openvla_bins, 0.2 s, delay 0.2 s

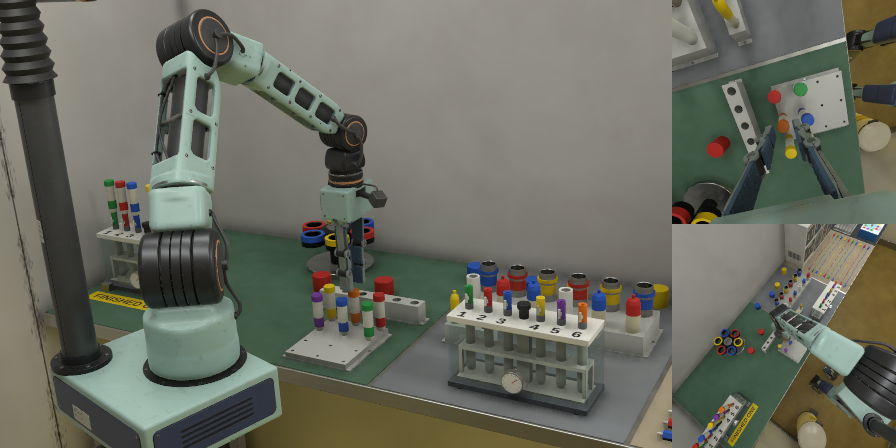R 31 98 1754, 7 95 31, -52 30 -80, 32. Base. Camera 1640, -7 -94 -32

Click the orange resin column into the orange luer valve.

129 137 132 128 128 128 58 128 128 128
